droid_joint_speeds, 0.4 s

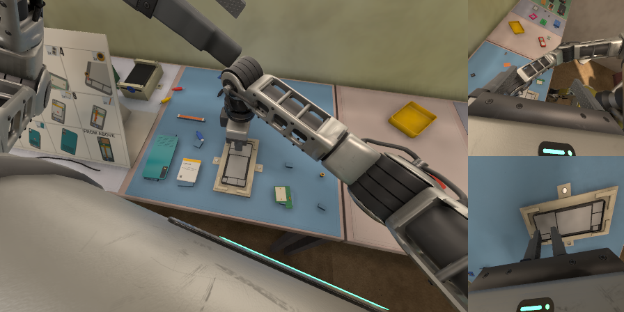R joints 52 -13 -71 67 -135 97 148, 393 127 40, 0 0 -100, -98 -20 0, 20. L joints 47 48 -9 135 -73 88 6, 319 117 380, 18 -78 -60, -94 -31 13, 110. Torso joints 456. Base. Head 22 60. Camera 102 25 502, 46 19 -87, 38 -93 0

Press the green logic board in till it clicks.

[0.03, 0.31, -0.13, 0.56, 0.14, 0.06, -0.55, 0.82, 0.00, 0.00, 0.00, 0.00, 0.00, 0.00, 0.00, 0.00, 0.000, 0.000, 0.000, 0.000, 0.00, 0.00]
